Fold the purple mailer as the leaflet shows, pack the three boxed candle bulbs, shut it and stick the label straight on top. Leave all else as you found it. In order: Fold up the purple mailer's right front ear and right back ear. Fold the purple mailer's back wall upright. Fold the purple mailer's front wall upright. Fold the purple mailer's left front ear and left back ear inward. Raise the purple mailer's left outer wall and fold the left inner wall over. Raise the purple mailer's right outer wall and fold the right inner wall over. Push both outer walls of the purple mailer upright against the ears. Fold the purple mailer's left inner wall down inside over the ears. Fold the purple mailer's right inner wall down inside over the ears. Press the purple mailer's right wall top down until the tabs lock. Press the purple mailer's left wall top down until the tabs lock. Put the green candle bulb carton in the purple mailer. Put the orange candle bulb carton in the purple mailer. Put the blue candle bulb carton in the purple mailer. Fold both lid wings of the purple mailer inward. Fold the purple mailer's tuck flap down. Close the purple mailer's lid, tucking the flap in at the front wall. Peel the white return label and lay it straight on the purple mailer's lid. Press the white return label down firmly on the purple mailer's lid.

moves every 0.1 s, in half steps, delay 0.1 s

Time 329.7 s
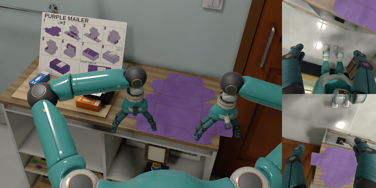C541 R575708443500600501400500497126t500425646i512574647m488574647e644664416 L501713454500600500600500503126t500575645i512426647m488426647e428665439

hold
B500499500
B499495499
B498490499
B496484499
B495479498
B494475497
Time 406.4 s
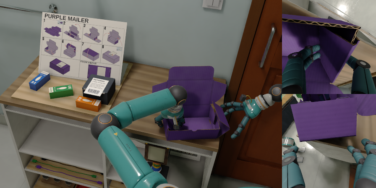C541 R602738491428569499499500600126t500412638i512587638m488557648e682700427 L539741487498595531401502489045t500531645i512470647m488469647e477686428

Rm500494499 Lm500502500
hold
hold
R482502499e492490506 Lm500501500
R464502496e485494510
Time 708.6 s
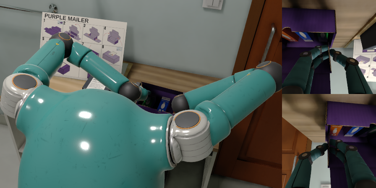C541 R554719496521563574403504524000t500491645i512507647m488505646e598637434 L510718509523563574406495534000t500508646i512491647m488495647e433655498

hold
Lt500494497i500505498m500502499
Lt500498499i500502499m500501499
Lt500501500i500499500m500499500
Lt500502500i500498500m500498500
Lt500503500i500496500m500496500
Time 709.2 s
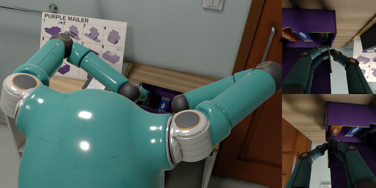C541 R554719496521563574403505524000t500491645i512507647m488505646e598637434 L510718509523563574406495534000t500510646i512491648m488494647e433655498

Lt500504500i500495500m500495500
Lt500511499i500489499m500487500
Lt500520498i500483499m500480500
Lt500521497i500486499m500483500
Lt500512499
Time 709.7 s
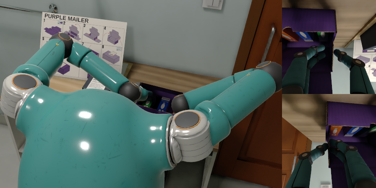C541 R554719496521563574403505524000t500491645i512507647m488506646e598637434 L510718509523563574406495534029t500525646i512478647m488480647e433655498

Lt500502500
Lt500496501
hold
hold
L498498499
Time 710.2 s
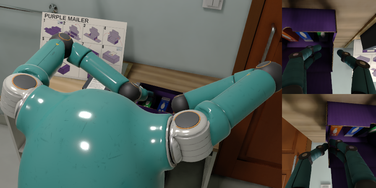C541 R554719496521563574403505524000t500491645i512507647m488506646e598637434 L510718509523563574406495534040t500530645i512472646m488472647e433655498

L495490488
Ri500494497m500499499 L492478475
L490472468
L488472470499500498500
L479470471490496491500e478482504
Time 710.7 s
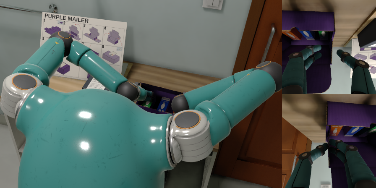C541 R554719496521563574403505524000t500491645i512507647m488506646e598637434 L508714504524563574406496534040t500529645i512472646m488472647e433653498

L470466473480490482500
R500500500 L473462478475488479500
L480466484473488478500
L489468489473488476500
L492472490473488476500
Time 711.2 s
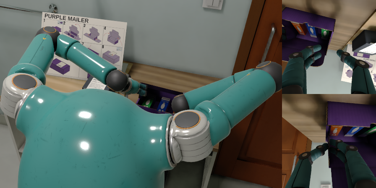C541 R554719496521563574403505524000t500491645i512507647m488506646e598637434 L502705498529572563405518524040t500529645i512472646m488472647e423650499

L496474493473488476500
L498474493473490476500
L501476496475490477500
L501478498475488479500
L502480499473488478500
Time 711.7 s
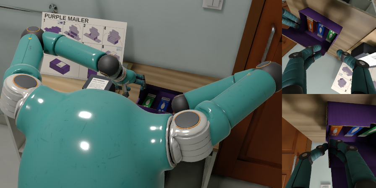C541 R554719496521563574403505524000t500491645i512507647m488506646e598637434 L501698496540578548410542507040t500529645i512472646m488472647e410650498

L504482499473488476500e462500494
L504484499473490476500
L506484502473490476500
L506486502475488479500
L508486502475488479500
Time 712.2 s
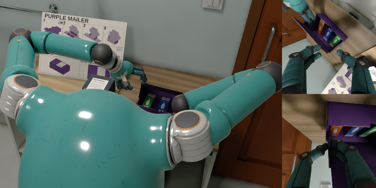C541 R554719496521563574403505524000t500491645i512507647m488506646e598637434 L503693495553578533421560486040t500529645i512472646m488472647e401651496

L510488503473490476500
L510490503473490476500
L511490505475488477500
L513490506475488477500
L515492506473490478500
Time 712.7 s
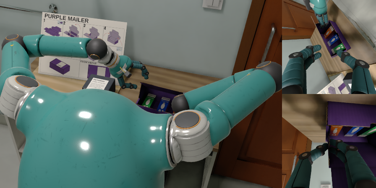C541 R554719496521563574403505524000t500491645i512507647m488506646e598637434 L506690495566572521437568462040t500529645i512472646m488472647e394656494

L515494506473490478500
L517494505473488476500
L521496506475488477500
L523498506475490479500
L525500509473490478500
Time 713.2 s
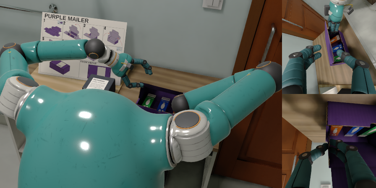C541 R554719496521563574403505524000t500491645i512507647m488506646e598637434 L511688497578561512457567440040t500529645i512472646m488472647e391663492

L525504507473488476500
L526506505477488477500
L518504503485494486500
hold
hold
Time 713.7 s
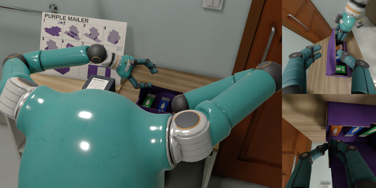C541 R554719496521563574403505524000t500491645i512507647m488506646e598637434 L517688498587549507473560425040t500529645i512472646m488472647e392673490

hold
L517516492504500499500t500495500i500505500m500505500
L535530487509500498500
L546536484511500497500t500495500m500505500
L544532485511498497500t500495500i500505500m500505500
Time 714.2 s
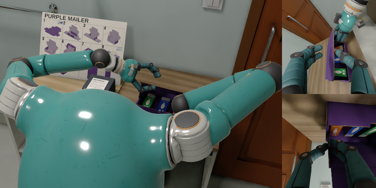C541 R554719496521563574403505524000t500491645i512507647m488506646e598637434 L521692496587548509473563427032t500525645i512476646m488476647e396676489

L538528492507498498500t500495500i500505500m500505500
L534522499502500499500t500495500m500505500
L532518503t500495500i500505500m500505500e529508502
L528514504t500495500i500505500m500505500e526504503
L518508503t500495500m500505500
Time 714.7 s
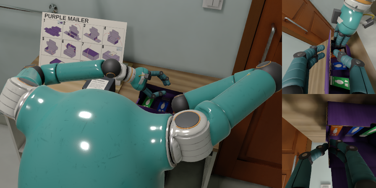C541 R554719496521563574403505524000t500491645i512507647m488506646e598637434 L531698495588546512475567430019t500518645i512482646m488482647e405684489

Lt500495500i500505500m500505500
Rt500506497i500492497m500499500 L500500500t500495500i500505500m500505500
Lt500495500m500505500
Lt500495500i500505500m500505500
Lt500495500i500505500m500505500
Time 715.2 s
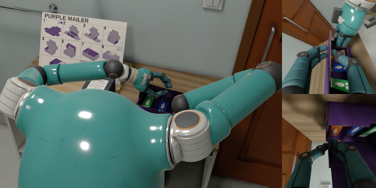C541 R554719496521563574403505524000t500492645i512507647m488507646e598637434 L533699496588546512475567430005t500511645i512488646m488489647e407684489

Rt500505498i500494498 Lt500495500i500505500m500505500
Rt500502499i500498499m500499500 Lt500501500i500505500m500505500
Rt500499500i500501500m500501500 Lt500497498i500502499m500503498
Rt500498500i500502500m500502500 Lt500491495i500506497m500508496
Rt500497500i500503500m500504500 Lt500483492i500509495m500511494
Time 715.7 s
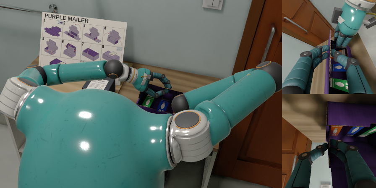C541 R554719496521563574403505524000t500490645i512508647m488507647e598637434 L533699496588546512475567430000t500509646i512493647m488493647e407684489

Rt500496500i500504500m500505500 Lt500482491i500510495m500513494
Rt500492500i500510499m500510500
Ri500508499 Lt500484492i500510495
hold
hold
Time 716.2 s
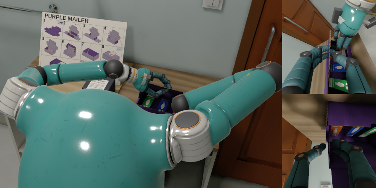C541 R554719496521563574403505524016t500483645i512517646m488516646e598637434 L533699496588546512475567430000t500507645i512494646m488493647e407684489

R499498498t500499500
R495488486
R492478475
R492474469
R498474468499500502500
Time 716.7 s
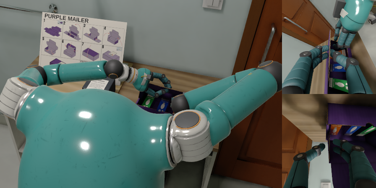C541 R553716493521563574403505524019t500481645i512518646m488518647e598636433 L533699496588546512475567430000t500507645i512493646m488493647e407684489

R534482468494496513500
R572492472489492526500e562458372
R584500490487488532500e554458363
R574504516487486534500e530468400
R557508551487486534500e506476464 L500502500500500500500
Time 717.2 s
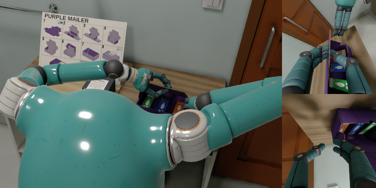C541 R566713487505571570402489518019t500481645i512518646m488518647e609628411 L533699495588546512475567430000t500507645i512493646m488493647e407684489

R542514574487488534500e485474525
R534516582487488532500 Lt500485492m500514493
R532512581490488530500
R529506574493492525500e436462598 L499502502505500497500
R523504560495494519500e453492574 L500504500514500495500
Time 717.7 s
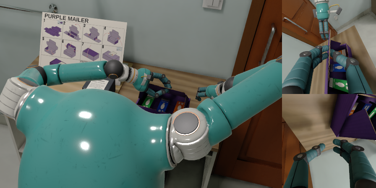C541 R576717506476576561408463510019t500481645i512518646m488518647e603619419 L533699495588546512475567430000t500507645i512493646m488493646e407685489

R518512547491494518500e471518552 L499504498518500495500
R514512545491492518500e481534545 L501504498518500495500
R499524549491490525500e482556549 L501506498523500492500
R478540550488490530500e484582552 L499510496530500490500
R456542548489488532500e484598543 L499508498535500487500
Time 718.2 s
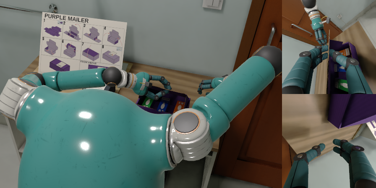C541 R578721519456573552416446507019t500481645i512518646m488518647e594624435 L533700495591537520480580444000t500507645i512492646m488493646e406690486

R442550538490488530500e482606536 L498508499535500487500
R441548527491490526500e482596526 L500510500534500489500i500513494m500512494
R446542516492494521500e485578517 L500512500534500489500
R460526503497498512500e493542504 L502512501535500487500
R470512496e499510498 L502508501535500487500
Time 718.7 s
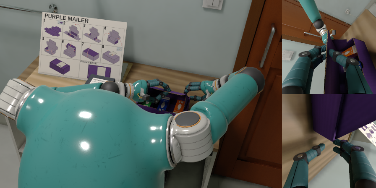C541 R563733527436565540431428506019t500481645i512518646m488518647e589649444 L533702495594518528490595472000t500506644i512491646m488495646e404702477

R485506494e502498499 L500512500534500489500t500486493i500516493m500510495
R493506496e502500501 L499514502534500489500
Re502500501 L503514505534500489500
L502514507534500489500
Ri500500501 L502514507534500489500
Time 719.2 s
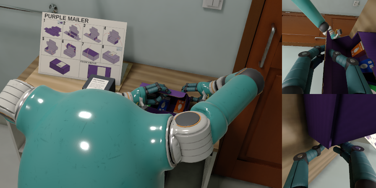C541 R560733526435565541431428506019t500481645i512518646m488518647e589650444 L533704495595498531501600503000t500506644i512490647m488495646e404713465

L504514509534498489500
L503514511532498488500
L505514512532500488500
L505514512534500489500
L504512509532500488500
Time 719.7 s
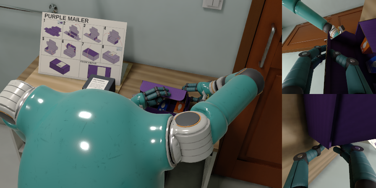C541 R560733526435565541431427506019t500481645i512518647m488518647e589650444 L533707497594478527512594533000t500506644i512491646m488494646e409722451

L502508507519498493500
L503502505507498498500
L501500504
hold
L501500504
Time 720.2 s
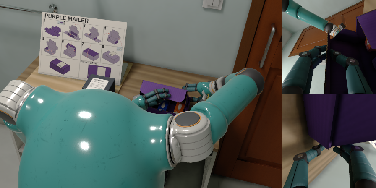C541 R560733526435565541431427506019t500481645i512518647m488518647e589650444 L534708498593471524516588545000t500506644i512491646m488494646e415725446

L502502509
L503502511500498500500
L505502514
L505502514500498500500
Ri500500499 L503502511
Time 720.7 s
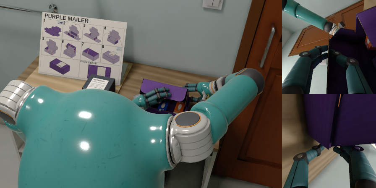C541 R560733526435565541431427506019t500481645i512518647m488518647e589650444 L534708500592471525516588545000t500506644i512492646m488493646e416725446

Lm500514494
hold
hold
Lt500507499i500502499m500495499
Lt500510502i500503499m500493501
Ri500500501 Lt500510501i500504498m500492501
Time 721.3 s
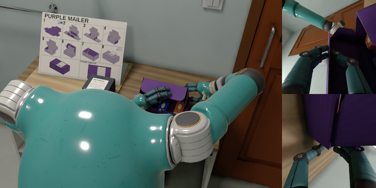C541 R560733526435565541431428506019t500481645i512518646m488518647e589650444 L534708500592471525516588545000t500507644i512493646m488492646e416725447

Lt500513502i500505498m500489502
Ri500500501 Lt500512502i500506498m500490502
Lt500513502i500506498m500490502
Lt500513501i500506498m500490501
Lt500511500m500491500
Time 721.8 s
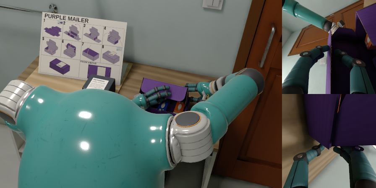C541 R560733526435565541431428506020t500481645i512518647m488518647e589650444 L535708501592471525516588545021t500525647i512495645m488478648e416725447

Lt500511499i500504498m500492500
R500502500 Lt500511499i500502499m500491500
Lt500511499i500500499m500491500
Ri500499499 Li500498500m500491500
Li500498500m500491499
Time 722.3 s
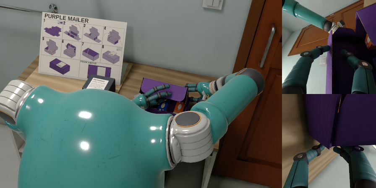C541 R560733526435565541431428506020t500481645i512519647m488518647e589650444 L535708501592471525516588545044t500541646i512495645m488466649e416725447

Li500498500m500492499
Li500501500m500492499
Li500503500m500491499
Li500506499m500493499
Ri500499500 L502500501497498503500i500508499
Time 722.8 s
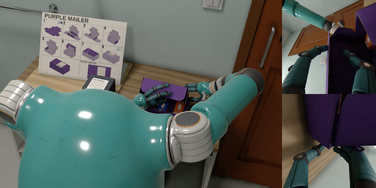C541 R560734526435565541431428506020t500481645i512518646m488518647e589650444 L534708501592471525516588545056t500545646i512491646m488454648e416725447

L502498501490496514500i500509497m500498499
L500496500482494522500i500508497
L498498499479492525500i500506497
L498500501476492527500i500503497
L498500501476494527500i500499498
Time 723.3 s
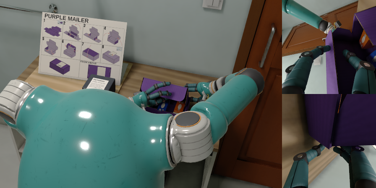C541 R560733526435565541431428506020t500481645i512518646m488518647e589650444 L535708500594486531502594535055t500546646i512497645m488450647e410720455

L497502503473494524500i500496499
L499502504470496519500i500494501
L499502504469498516500i500495502
L501502502466500509500i500498502
L503502503464500503500i500504501
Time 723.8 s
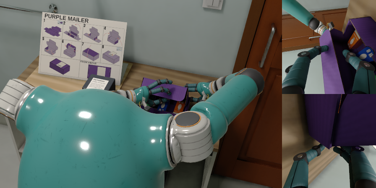C541 R560734526436565541431428506020t500481645i512518646m488518647e589650444 L534709501593514535482598509059t500546646i512490645m488450646e405706473

L503502505463500498500
L501502504464500496500i500506500e499478518
L501504502466498497500i500508499
L502506501466496497500i500509497
L501506498465496499500i500510496
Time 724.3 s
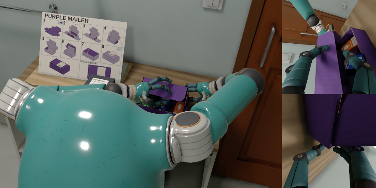C541 R560733526436565541431428506020t500481645i512518646m488518647e589650444 L534709501593523529483596477058t500546646i512492647m488450646e405699479

Ri500498501 L499506498464496503500i500505497
L497510495465496507500i500500498
L498516491468498510500i500495500
L497522489477500508500i500495500
Ri500499499 L496528491486500505500i500493501e497496503
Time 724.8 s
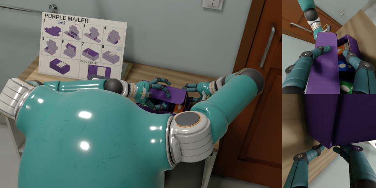C541 R560734526435565541431428506019t500481645i512518648m488518647e589650444 L534712499591535522481583447055t500546646i512497644m488450646e406696482

L496534491i500492502e495508495
L496530491i500493503
L498518493i500496503
Li500501502m500505501
Li500505501m500508502
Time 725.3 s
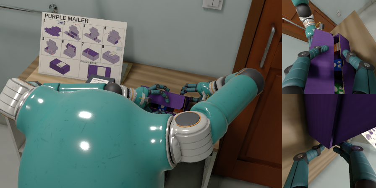C541 R560734526436565541431428506019t500481645i512517647m488518647e589650444 L533719497590538520480579442060t500546646i512491645m488446646e405697481

Li500506500m500510501
Ri500500499 Li500506500m500511501
hold
hold
hold
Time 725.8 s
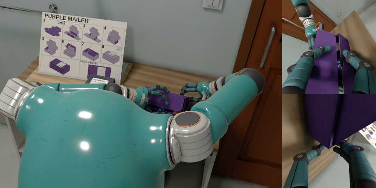C541 R560734526436565541431428506019t500481645i512517646m488518647e589650444 L533719497590538520480579442052t500546646i512500645m488454647e405697481

hold
Ri500501500 L499508502
L499516502
Ri500501501 L499522502500498500500
L498524499
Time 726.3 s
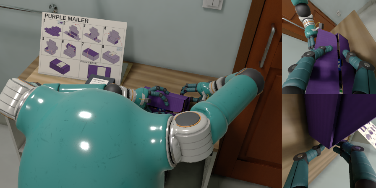C541 R560734526436565541431428506019t500481645i512518646m488518647e589650444 L533720497591538520480579442050t500546646i512502645m488455648e405698480

L499524498
L499524498
L497522495i500494500m500491498
L497520495i500494500
L499512498498500501500m500492498
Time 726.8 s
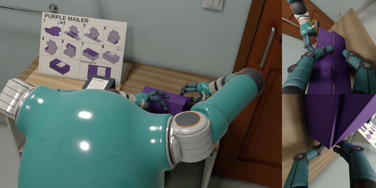C541 R560734526436565541431428506019t500481645i512518647m488518647e589650444 L533725495590537521481579442051t500546646i512502644m488453647e405702477

Li500495500m500495499
L499502502i500494500m500501500
Li500493502m500503501
Li500490504m500504501
Li500488504m500506501
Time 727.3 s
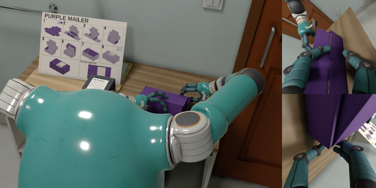C541 R560734526436565541431428506019t500481645i512518647m488518647e589650444 L532727495590538520480579442057t500546646i512497643m488445646e405702476

L499502498493498504500i500489504m500510501
Ri500501500 L496504493480496511500i500489504m500511501
L493506488472496517500i500492504m500513501
L491506487469496521500i500494503
L493506488469494523500i500497502
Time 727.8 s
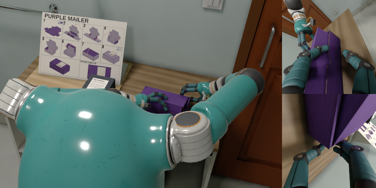C541 R560733526436565541431428506019t500481645i512518647m488518647e589650444 L531727493587546518476571433060t500546646i512492646m488444646e405699479

Ri500501500 L497504489469492523500
L501502490473492522500i500505498m500499500
L500504492478494521500m500495499e527472522
Ri500499500 L501506496481494517500i500505498m500492499e526476520
L501510498486496515500m500493499
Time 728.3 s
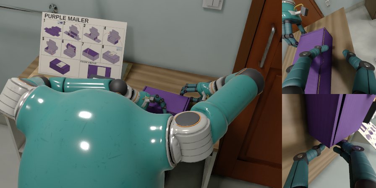C541 R560734526436565541431428506020t500481645i512519647m488518647e589650444 L530729490575565509469546417057t500546646i512492646m488450647e411692485

L500510500491498510500
Lm500501501
Lm500508502
Lm500510502
Lm500512501
R505488505 L500496500m500520501
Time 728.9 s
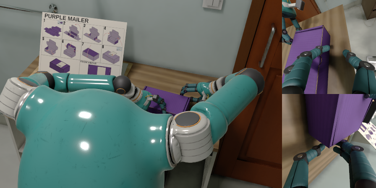C541 R560734526436565541431428506019t500481645i512518647m488518647e589650444 L530730490571571506468539414059t500546646i512494646m488444646e414690487

R511464513501500498500 L497472495m500522500
R520442512504502493500 L491442489m500522500
R524430496511506484500 L481416486498500499500m500505500
R524432480517510478500 L471426492502498501500t500501500m500490501
R522438473518510474500 L462458504507494504500m500485501
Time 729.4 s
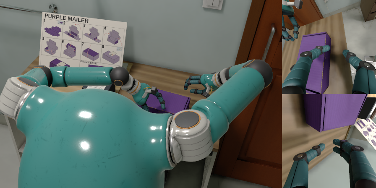C541 R565721527442567546426433504019t500481645i512518647m488518647e591640441 L527717488570571506468538413049t500546646i512494646m488465647e412685489

R519454470518510474500 L457486513511490505500m500487500
R514466471518512474500 L456492517513490506500e467486499
R509476467517512476500 L456496517513490506500m500496499e469486500
R508480465517510476500 L458500517515490506500
R508488463517510476500 L458508517515490506500
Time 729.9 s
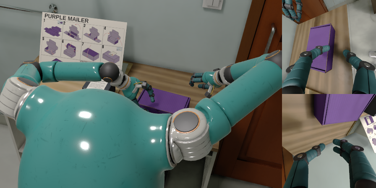C541 R569711519464569563412452503019t500481645i512518647m488518647e599623427 L515713492566573519474546415057t500546646i512494646m488450647e404680490

R510482465520510474500 L458506517515490506500
R508484465518512474500 L458510517514492508500
R508484465518512474500 L458514517514492508500
R507488473514508479500 L467512514511494505500t500501499
L484506506
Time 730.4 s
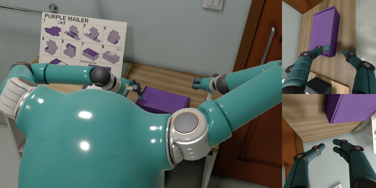C541 R572706510487563576404473506019t500481645i512518647m488518647e604620416 L504715497559573534478556420058t500546646i512494646m488449647e396680488

R501500498502502499500
hold
hold
hold
Re506510493
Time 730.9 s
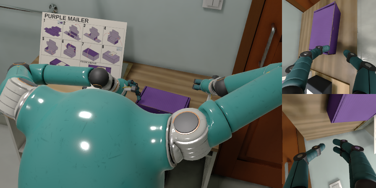C541 R572706509490562578403475507019t500481645i512518647m488518647e605620414 L503716497559573535478556420058t500547645i512494646m488449647e395680487

Re512520487
Re515526483
Re515530483
Re515532481
Re516534480
